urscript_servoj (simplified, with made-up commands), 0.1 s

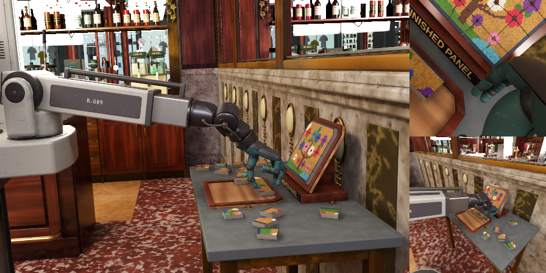R joints 17 80 78 21 -46 -33, 689 -133 69, 3 1 -100, 99 11 3, 54, tips 15 13 122, 24 81 123, 6 82 123, -8 29 72, -18 31 65. Torso joints 597. Base. Camera 319 -1303 410, 16 97 -16, 98 -17 -4
servoj([0.3002, 1.4005, 0.078, 0.3587, -0.8049, -0.5807])
rq_move(108)
set_thumb([0.015, 0.013, 0.122])
set_index([0.024, 0.081, 0.123])
set_middle([0.006, 0.082, 0.123])
set_ring([-0.008, 0.029, 0.072])
set_little([-0.018, 0.031, 0.065])
set_torso([0.597])
set_base([0.000, 0.000, 0.0000])

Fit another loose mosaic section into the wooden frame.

servoj([0.4445, 1.4076, 0.095, 0.5272, -0.9475, -0.9329])
rq_move(109)
set_ring([-0.008, 0.031, 0.075])
set_little([-0.017, 0.031, 0.069])
set_base([0.000, 0.000, 0.0001])
